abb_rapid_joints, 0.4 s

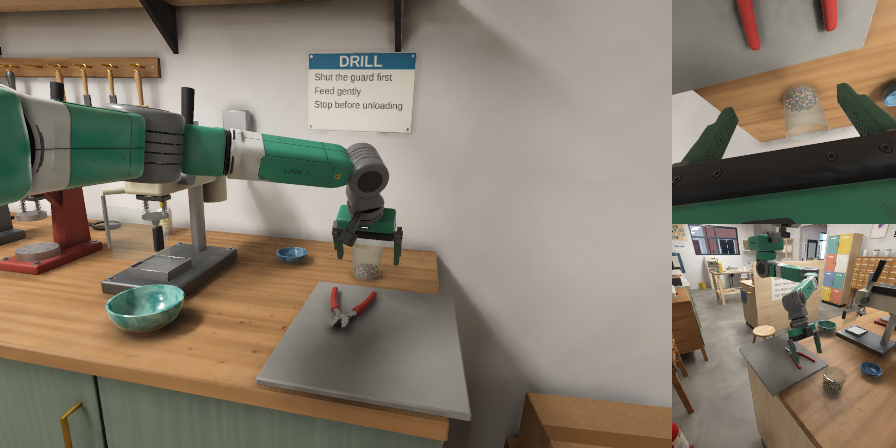R joints -20 87 97 78 -62 -69 -64, 665 -186 955, 48 0 -88, 1 100 0, 110. Torso joints 148. Camera -121 -289 1239, 94 21 -26, 22 -97 3
MoveAbsJ [-19.8,86.7,96.9,77.8,-62.4,-68.5,-64.3], vmax, fine, tool0;
g_MoveTo 110.0;
Set_torso [148.4];

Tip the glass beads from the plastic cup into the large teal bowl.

MoveAbsJ [-16.2,85.2,100.6,72.5,-45.4,-63.7,-78.5], vmax, fine, tool0;
Set_torso [154.0];
